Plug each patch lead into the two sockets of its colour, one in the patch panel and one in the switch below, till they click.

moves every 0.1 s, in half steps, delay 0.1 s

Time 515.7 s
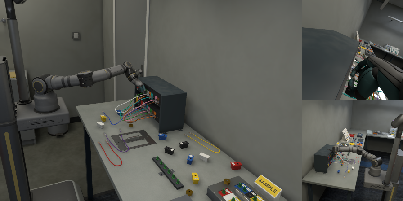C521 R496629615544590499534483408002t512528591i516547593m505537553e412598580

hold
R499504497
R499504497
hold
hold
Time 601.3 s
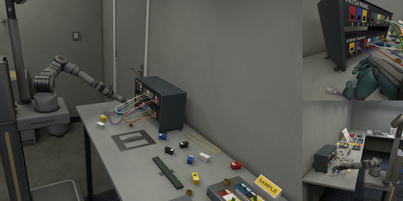C521 R459665658540573555581500442012t514522590i515557591m506537562e350596650

R511550554
R511544534
R510540521
R506530512
R505524506
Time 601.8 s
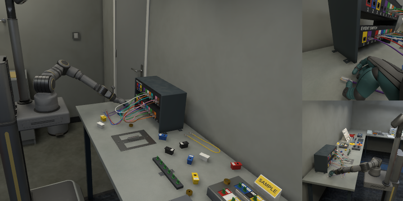C521 R461674666539573555582500442012t514522590i515557591m506537562e352603651

hold
hold
hold
Rt500502500i500498500
Rt500505500i500495500
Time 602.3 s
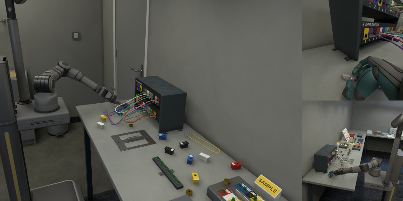C521 R462676666540573555582500442011t515522590i515556591m506536562e353604651

hold
Ri500496500
Ri500496500
Ri500496500
Rt499502500i500496500
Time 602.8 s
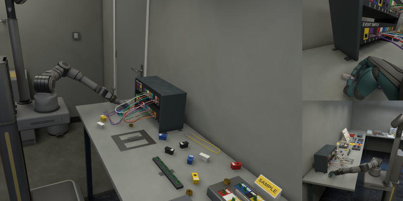C521 R462676666540573555582500442004t515527590i515550591m506536562e353604651

Ri500496500
Rt500502499i501497499
Rt501508496i502491496m500500498
Rt501515492i503486491m500500497
Rt501516492i503485491
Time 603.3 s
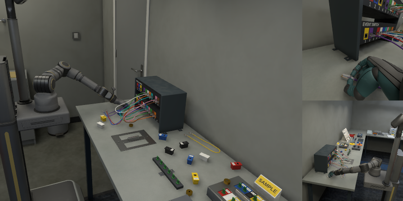C521 R462676666539573555582500442002t516528590i516548591m506537561e353604651

Rm500500497
Rt501516491m500500497
hold
Rm500500497
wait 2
R501486498m500500498
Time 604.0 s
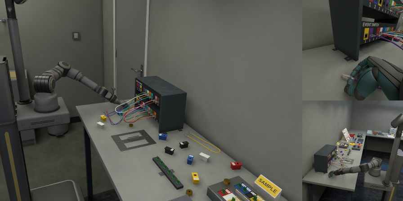C521 R462676666540573555582500442001t515528590i515548592m506537556e353604651

R501468496502502501500
R503444485502506497500t501514492i503486491m500500498
R506428470505514493500t501510495i502490494m500501498
R511412445506528487500t501507497i502493496
R515400421510540482500
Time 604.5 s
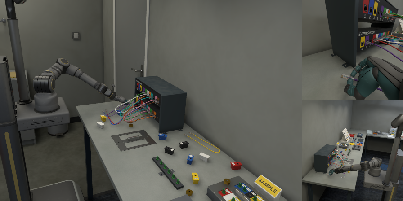C521 R462665663545571554578498437002t515528591i515548592m506537553e351596650

R517392400513550477500
R521388388515556474500t501509496i501491495
R522390387515558474500t501510495i501490494e491454484
R524394388514558473500t501512494i501488493e504450481
R523396389514558473500t501514492i499487491e512450479
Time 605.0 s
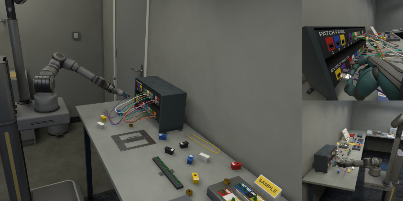C521 R467643641573556538549495413002t515528591i521547592m506538553e348586647

R527398390514558473500t502515491i498486490e524450475
R536418398511552476500t503516491i502485489e538464480
R545444410511542481500e552484487
R552482431506528487500t503514492i503487491e559510499
R554510452503516492500t502510495i502491494
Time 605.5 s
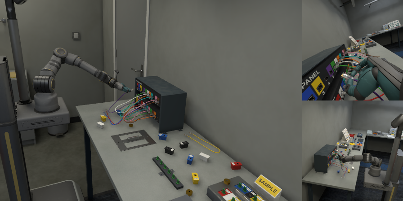C521 R475627621590542514517498401002t515528591i515548592m506538553e356580644

R548526470t502507496i502493496
R537526482501504498500
R523518491
hold
R504502498
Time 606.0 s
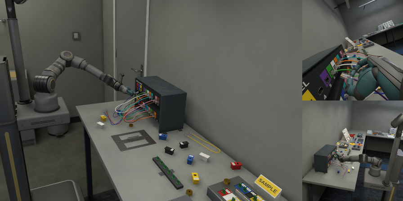C521 R482631617591540511513498401002t515528590i517548592m506538553e363585645

hold
hold
R517500507501500503500
R531500514501500506500
R542498519502502508500
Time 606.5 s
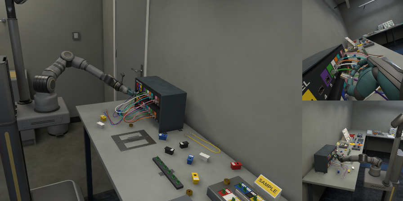C521 R484631618591541511513499401002t515528590i517548592m506538553e365584644

R542496519502502508500
R533496515
R525498510499500504500
R514500505
R508500503t500508497i500492496
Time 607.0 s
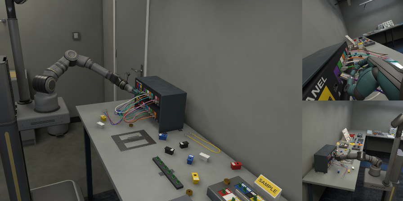C521 R490631621589544510512499401002t515528590i517548592m506538553e372582640

R504500501499498512500
R501500498496496524500
R502496497493496539500
R499492497490498549500
R501488498491498555500
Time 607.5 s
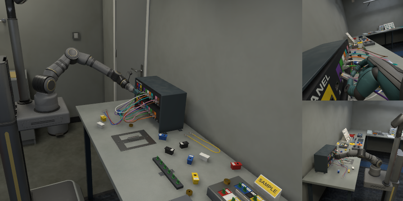C521 R490632621582557510513498401002t515528591i516548592m506538553e375577636

R500484500491498555500e540472445
R503486499493498546500e531490465
R502488501493494534500e521500480
R503490502496488524500e510498490
R503492502497480515500e500490490
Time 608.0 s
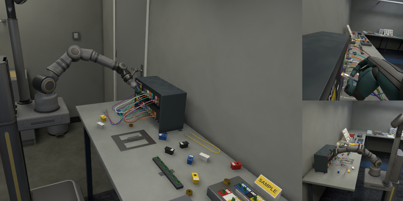C521 R490630621558581508517497401002t515528591i516548592m506538553e383571625

R506492499499468504500e489476485
R508496496501458498500t501509496i501491495
R507500493502456494500
R507500493503462495500t501511495i502489494
R508502496502474497500t502513494i503488493
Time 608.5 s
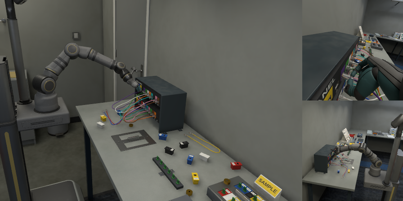C521 R491629621554581522541497409002t515528591i515548592m506538553e380566622

R505500496t501508496i502491495
R509500501501498498500t501511495i501490494
R506504502500510500500t501512494i502489493
R509502504t501514493i501487492
R508502506500506500500t502515491i499486490
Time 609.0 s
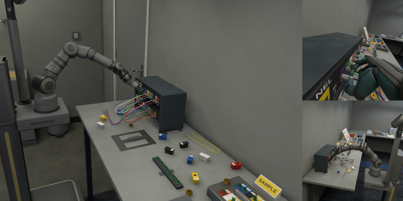C521 R491629620555580523542497409001t514529591i518547593m506538553e380566621

R508504503t503516491i501484489
Rt504517490i502483488
hold
R503508499
hold
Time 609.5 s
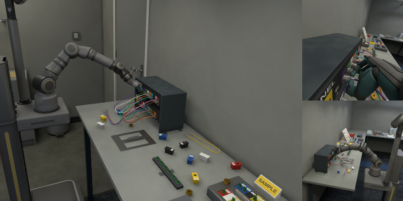C521 R491628620555580523542497409001t512529591i516547593m506538553e380566621

hold
hold
hold
R503510502492504497500t504515492i503485490
R503510502485508494500t503513494i502487492
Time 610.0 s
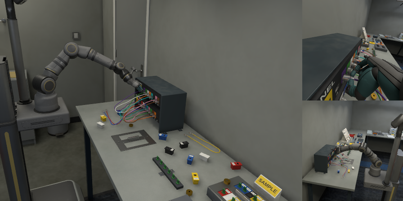C521 R491628620556580522541496409001t512529591i516547593m506538553e380566622

R503510502480510491500t503511495i502489494
R504508501481510492500t503509496i502491495
R506504502487506494500t503508496i502492495
Rt502507497
Ri500493496
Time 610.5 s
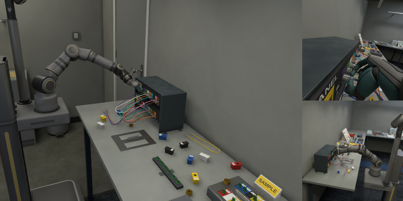C521 R492629620560579510536484408002t513528591i517547593m506538553e379571628

R506502502t501506498
Ri500494497
Ri500494497
hold
Rt502505498m500500501
Rt503509496i501491495m500500502
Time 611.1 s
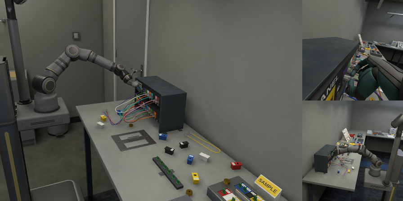C521 R492629621561579510536484408002t512528591i516548593m506538553e379571628

R508504503t504515493i503486491
R511504502t504517491i503484489
R514504505m500500499
R515506506
R517506507
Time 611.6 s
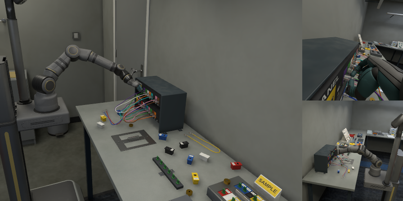C521 R492629621561579510536484408002t512528590i515547592m506538554e380572628

R514506505
hold
hold
hold
R503506499
R498504496
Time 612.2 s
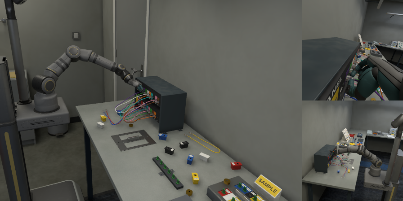C521 R493629621561579510536484408002t512528590i516547592m506538553e381572628

R496504495
R496504495
hold
hold
hold
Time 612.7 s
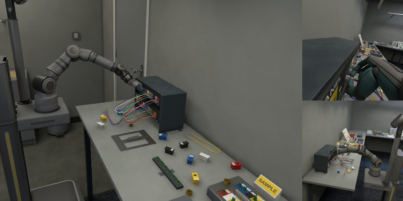C521 R493629621561579510536484408002t514528591i516547592m506538553e380571628

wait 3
R501502498t502514493i502487492
Rt501505498i501495498
Rt500499500i500501500
Rt500498500
Rt500498500i500502500
Rt500497500i500503500
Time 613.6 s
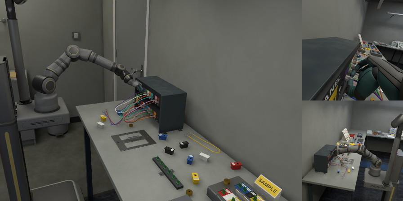C521 R493629621561579510536484408004t514526591i516548592m506538553e380571628

Rt500495501i499507500m500500501
R502502497t500496500i499508500m500499505
Rt500499500i498508500m500498506
Rt501502499i498506499m500499506
Ri498505500m500500505
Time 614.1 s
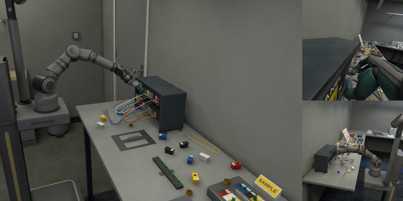C521 R493629621561579510536483408010t514523591i515554591m506536558e380572628

hold
Ri498503501
hold
Ri498502502
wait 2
R501504496505498489500
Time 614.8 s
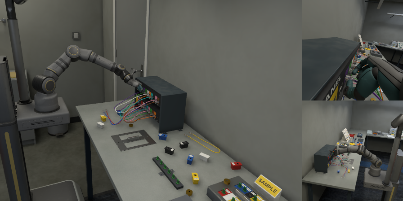C521 R493629621561579510536483408009t515524590i514555591m506536562e380572628

R499506494509496480500i499502502
R499506494509496480500
Ri499502502
Rt500504500i500496500
Ri500495500
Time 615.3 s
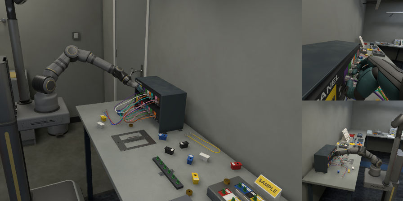C521 R493629621568572514537483408008t515525590i515554592m506536562e377573631

Ri500495500
Rt500498500i500495500
Ri501495500
Ri501495500
Ri501495500
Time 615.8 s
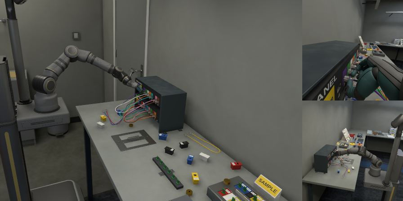C521 R492629620568572514536483408005t515525591i516548592m506536562e377573631

Ri500495500
Ri500495499
Rt500503499i500497498
R502506504t501509496i502492494m500500498
Rt502515493i503487491m500500497
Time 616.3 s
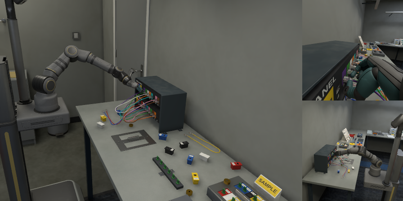C521 R492629620568572514536483408003t515526590i516546591m506536562e377573631

Rt502516492i503486491
Rm500500497
Rm500500497
Rt502516491
Ri503485491m500500497
hold
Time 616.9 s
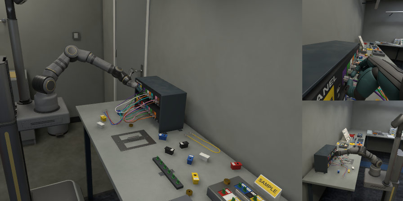C521 R492629620568572514536483408003t515526591i516546591m506537556e377573631

hold
Rt502519489i503484488m500501498
R507506505
R509506504t502520488i503483487
R513506506i504482487
R518508510t503520487
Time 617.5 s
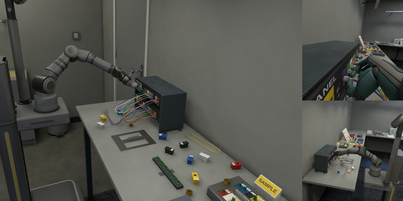C521 R492628620568572514536484408003t515526591i516546591m506538553e377573631

R519510511
R519512511t503522486i504481486
Ri505480485
R517512507
hold
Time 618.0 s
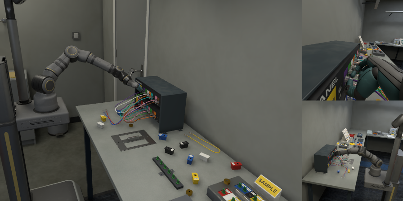C521 R493628621568572514536484408003t514526591i516546591m506538553e378573631

hold
R515512506
R506510502
R498508499
R495508497
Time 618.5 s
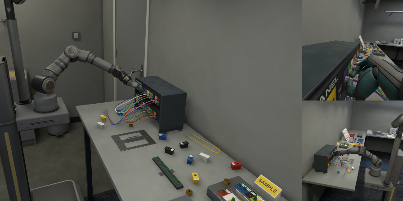C521 R493628621568572514536484408003t514526591i516546591m506538553e377573631

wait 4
Rt502521487i504482486m500500499
R501508498t501516491i503486490
Rt500506497i501495497m499500500
Rt500499500i499500500m500500501
Rt500498500i500501500
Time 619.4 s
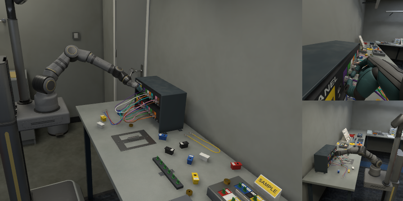C521 R493628621568572514536484408003t516526591i516546591m505538553e377573631

Rt499498500i499502500
Rt500497500i500504501
R503504499t500495500i499509501m500500501
Rt500499500i499510501m500499504
Rt499501500i498511501m500500505
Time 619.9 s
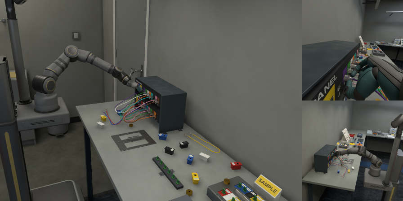C521 R492629621568572514536483408009t515522591i516548590m506537554e376573631

Ri498510502m500500505
Rm499500505
Rt500501500
Ri499506502
hold
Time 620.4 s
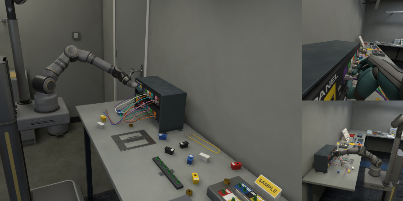C521 R492629621568572514536483408009t515524591i515555590m505537561e377573631

Ri499505503m500500501
hold
hold
R496488492i499504503
R482472490t500498499i498506502
R455450484i498506502
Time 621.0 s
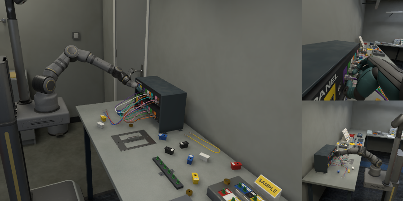C521 R492628621568572514536483408010t515524591i514557593m505537562e375572631

R426436481t500498500i500500499
R394430478i501497498
R375434480i501496498
R388450484e393442458
R413468489
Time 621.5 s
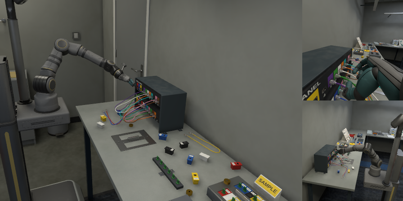C521 R474615617568572514537483408013t515522591i514558592m505537562e356558624

R451484493
hold
hold
hold
hold
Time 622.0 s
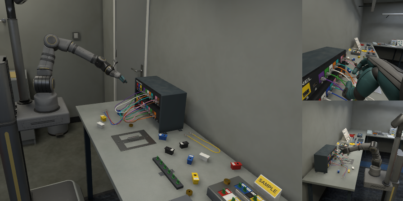C521 R465612616568572514536484408013t515522591i514557592m505537562e351556622

hold
R500500500
R496498502502500501500
R488494504502500504500e499482470
R482490505504500508500e501472450
R475486505502498511500e503464429
R471482507504498512500e507462415
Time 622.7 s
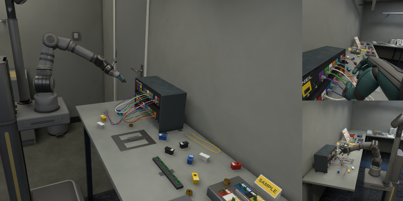C521 R463611617566574515537486408013t515522591i514557592m505537562e350552615

R468480507503496514500e512462397
R467476506504496515500e522468384
R466476503503494514500
R468474500504494512500
R472476498505494511500
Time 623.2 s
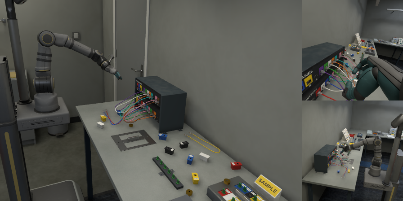C521 R456607619559579518541491409013t515522591i514557592m505537562e353546597

R477478494505494511500e554512375
R481482492504494508500e558524384
R487486491505496506500e562534392
R491490489e561540408
R495492489505498503500e556542425
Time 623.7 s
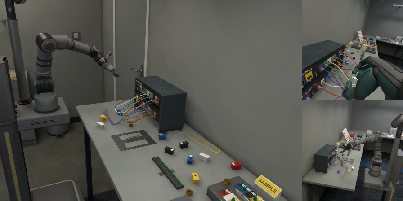C521 R451603617553582524544497410013t515522591i514557592m505537562e366550568

R497496491e548538441
R500498493503500502500e537532457
R501500496503500502500e525524474
Re515514486
hold
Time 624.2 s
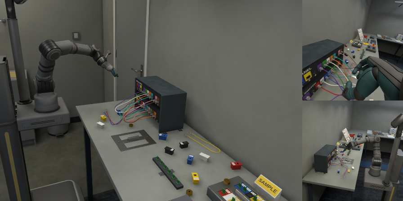C521 R451602616551582526545500411013t515522591i514557592m505537562e373556559

hold
hold
R501502498503484495500
R502502497508466488500
R502502494514450483500
R501500491517442478500
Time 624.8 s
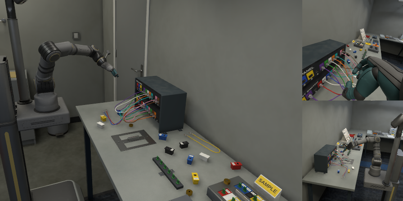C521 R451603616551579533554501416013t515522591i514557592m505537562e372560552

R500498493516448480500
R501498496513458485500
R500498500507474490500
hold
R502500501
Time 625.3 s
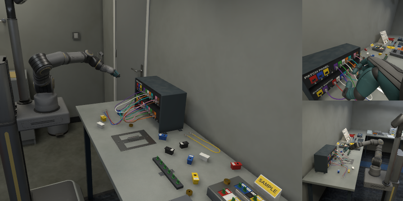C521 R450602616546570555577500436013t515522591i514557592m505537562e368571538

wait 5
R502500501
hold
hold
B500498500
B500493500
B500485500
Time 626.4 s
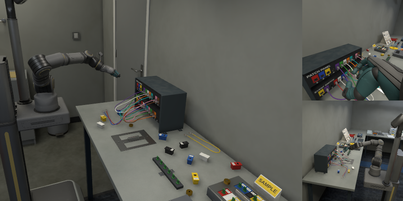C521 R451602616546570555577500436013t515522591i514557592m505537562e368571537

R504502498 B500476500
B499468500
B499461500
B499454500
B500448500
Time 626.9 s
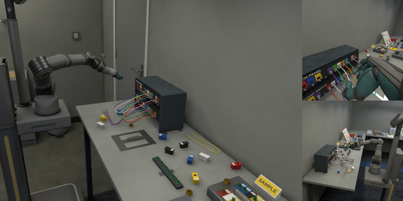C521 R457602602546570555577500436013t515522591i514557592m505537562e376571521

B500442500
B499437500
B499433500
B499430500
B499428500
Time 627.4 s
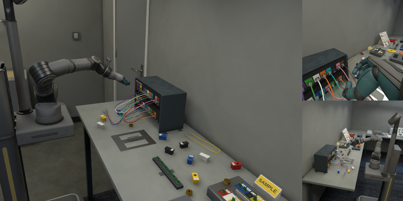C521 R471603576546570555577500436013t515522591i514557592m505537562e388571498

B499426500
B499426500
B499427500
B499429500
B499431500
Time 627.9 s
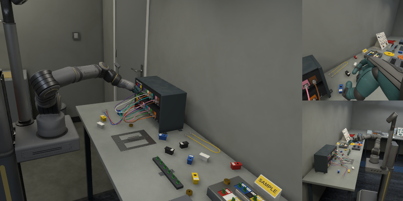C521 R488603542546570555577500436013t515522591i514557592m505537562e405571464

B499434500
B500439500
B500444500
B500450500
B499456500
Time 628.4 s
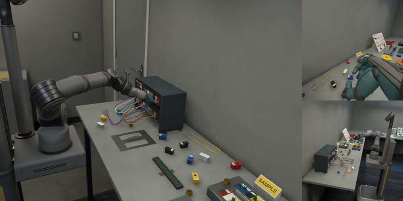C521 R505603510546570555577500436013t515522591i514557592m505537562e423571430

B499463500
B499471500
B500479500
B500487500
B502494500
